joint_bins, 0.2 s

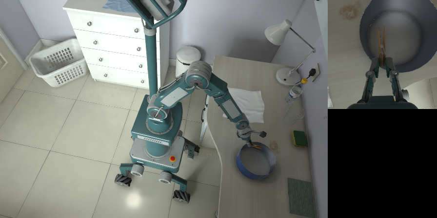R joints 2 23 120 151 -8 32, 544 -29 889, 50 -8 -86, -12 -99 3, 11. Base. Camera 227 -675 2079, -14 52 -84, 97 26 0

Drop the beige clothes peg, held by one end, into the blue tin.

137 140 107 140 119 125 2 128 128 128
